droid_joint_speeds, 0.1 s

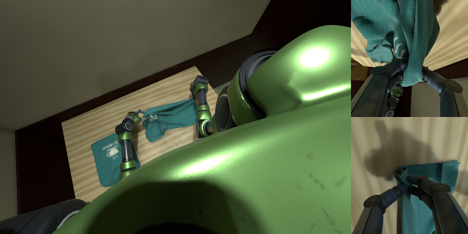R joints 33 4 85 14 -66 147, 442 -449 92, -22 1 -97, -97 6 22, 0, tips 0 -8 144, 12 4 146, -12 5 146. L joints -16 -7 95 27 -35 -156, 484 -19 146, 7 -70 -71, 99 10 -1, 6, tips 0 18 144, 12 -5 147, -12 -4 146. Torso joints 795. Base. Camera 81 -30 975, 31 -19 -93, -52 -85 0

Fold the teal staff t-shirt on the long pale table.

[0.00, 0.00, 0.00, 0.00, 0.00, 0.00, 1.00, 0.000, 0.000, 0.000, 0.000, 0.000, 0.000, 0.000, 0.000, 0.000, -0.10, 0.10, -0.12, -0.11, -0.04, 0.00, 1.00, 0.000, 0.000, 0.000, 0.000, 0.000, 0.000, 0.000, 0.000, 0.000, 0.000, 0.000, 0.000, 0.00]
